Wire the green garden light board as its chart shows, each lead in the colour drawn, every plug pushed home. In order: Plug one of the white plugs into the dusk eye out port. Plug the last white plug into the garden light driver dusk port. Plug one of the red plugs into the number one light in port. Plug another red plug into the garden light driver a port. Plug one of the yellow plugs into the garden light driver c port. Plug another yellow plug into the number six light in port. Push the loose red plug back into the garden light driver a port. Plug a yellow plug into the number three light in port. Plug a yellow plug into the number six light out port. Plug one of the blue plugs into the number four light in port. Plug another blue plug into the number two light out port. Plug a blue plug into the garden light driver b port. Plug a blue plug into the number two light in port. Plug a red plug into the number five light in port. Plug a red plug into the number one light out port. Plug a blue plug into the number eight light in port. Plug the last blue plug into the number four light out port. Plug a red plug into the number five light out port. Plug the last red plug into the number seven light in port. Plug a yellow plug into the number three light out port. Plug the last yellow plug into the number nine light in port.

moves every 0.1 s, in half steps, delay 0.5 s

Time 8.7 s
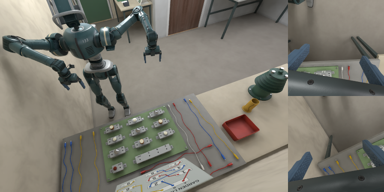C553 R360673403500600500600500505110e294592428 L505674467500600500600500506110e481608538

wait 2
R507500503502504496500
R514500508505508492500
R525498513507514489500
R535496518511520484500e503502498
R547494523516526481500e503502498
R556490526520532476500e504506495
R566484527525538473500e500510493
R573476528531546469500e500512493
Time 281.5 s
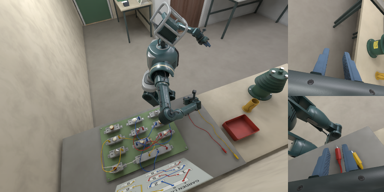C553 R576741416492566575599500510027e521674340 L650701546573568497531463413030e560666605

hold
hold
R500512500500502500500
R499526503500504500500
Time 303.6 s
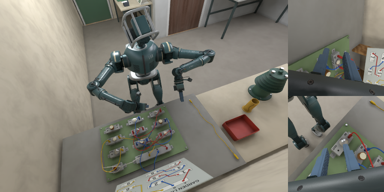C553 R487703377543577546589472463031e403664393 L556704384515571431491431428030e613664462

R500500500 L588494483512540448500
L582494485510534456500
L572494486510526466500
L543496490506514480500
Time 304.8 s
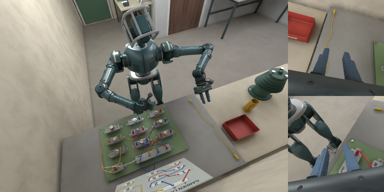C553 R500703387538566565587500450031e415666390 L598700377527566430407500464030e617665483

B512503543
B515504554
B517505563
B519506571
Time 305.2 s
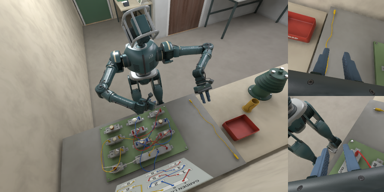C553 R502703387537566566587500451031e415666389 L599700378528565430407500463030e617665484

B520506576
B521506578
B522506580
B522506579
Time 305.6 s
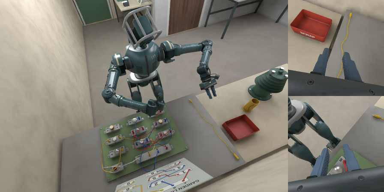C553 R517703386528566570593500463031e429666378 L615700389537565434413500451030e619665495

B520505574
B518505568
B516505561
B514504551
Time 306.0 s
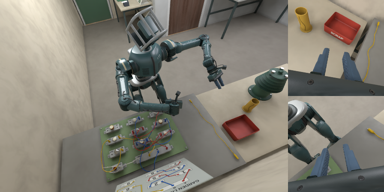C553 R540703388514566574598500481031e458666362 L636700410549565442424500435030e618665517

B511503539
B507501527
B504501514
hold
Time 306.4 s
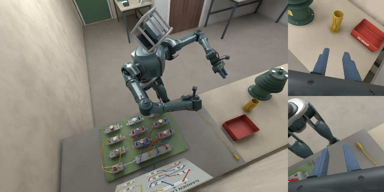C553 R567703396496566575600500506031e490666352 L654700441561565456442500419030e613665538

hold
hold
hold
hold
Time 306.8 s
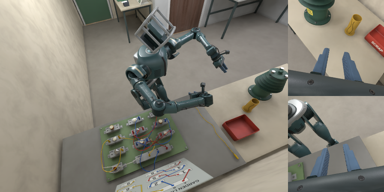C553 R578703402488566575599500515031e509666350 L660701455565565462450500413030e608665549

R509532511
R519566523
R526594535
R529602539
